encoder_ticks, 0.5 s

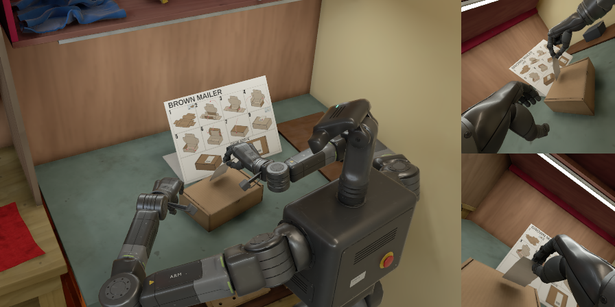R joints 75 33 -94 119 -11 -86 96, 531 -60 1030, 70 4 -71, 71 -1 70, 0, tips 15 41 123, 23 51 125, 6 52 124, -10 43 56, -22 42 51. L joints 58 61 -63 110 78 -30 -4, 502 158 992, 29 -32 -90, -61 67 -43, 52, tips 15 -13 124, 21 -80 125, 4 -80 125, -12 -81 122, -28 -83 109. Torso joints 327. Base. Camera -569 805 2097, 63 -50 -59, -61 -80 3
2897,2420,977,3405,1927,1073,3137,0,15,41,123,23,51,125,6,52,124,-10,43,56,-22,42,51,2702,2738,1328,3302,2933,1705,2002,52,15,-13,124,21,-80,125,4,-80,125,-12,-81,122,-28,-83,109,327,0,0,2048

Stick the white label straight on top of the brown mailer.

2846,2417,940,3413,1856,1039,3179,0,18,53,119,21,43,121,5,45,120,-10,44,56,-22,42,51,2769,2507,1306,3146,2898,1655,1986,52,14,-13,124,21,-80,125,4,-80,125,-12,-81,122,-28,-83,109,326,0,0,2048
